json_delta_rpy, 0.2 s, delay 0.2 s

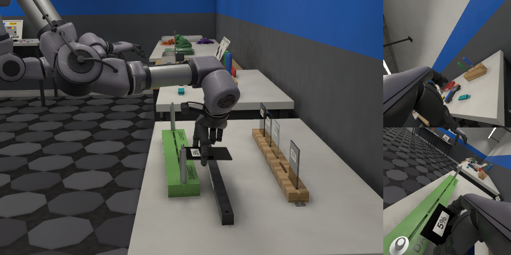R 444 -402 80, -9 4 -100, 43 90 0, 70, tips 14 6 125, 25 96 127, 5 85 125, -12 43 55, -28 40 51. L 599 334 226, 55 25 -80, -80 -11 -59, 96, tips 15 12 123, 26 -105 124, 5 -106 125, -16 -106 122, -40 -102 103. Base. Camera -152 -1309 472, 51 81 -28, 85 -53 -2

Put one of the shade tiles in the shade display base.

{"right": {"position": {"x": -2.3, "y": 23.0, "z": 2.4}, "rotation": {"roll": 3.2, "pitch": 7.1, "yaw": -0.1}, "grip": 0.58}}
